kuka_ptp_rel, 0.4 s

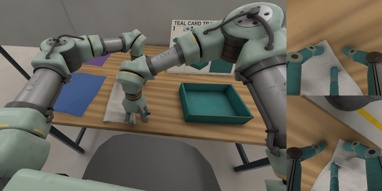R joints 109 -4 -112 106 -97 75 167, 364 87 816, 0 0 -100, -8 100 0, 47, tips 0 -29 147, 25 14 146, -32 19 147. L joints 94 20 -99 73 -116 101 -64, 590 117 817, 0 0 -100, 8 -100 0, 49, tips 0 29 147, 28 -17 146, -31 -18 146. Torso joints 239. Base. Head 9 49. Camera 103 13 1271, 65 10 -75, 15 -99 0

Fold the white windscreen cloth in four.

R: PTP_REL {A1 0.08, A2 0.17, A3 0.04, A4 0.56, A5 -0.14, A6 -0.07, A7 0.44}
R: GRIP(42.4)
R: SET_middle({middle_x 5.3, middle_y -3.0, middle_z 0.0})
L: PTP_REL {A1 0.00, A2 -0.42, A3 -0.05, A4 -0.91, A5 0.13, A6 0.04, A7 -0.52}
L: GRIP(45.0)
L: SET_index({index_x -1.8, index_y 1.3, index_z 1.2})
L: SET_middle({middle_x 4.9, middle_y 3.5, middle_z 0.4})
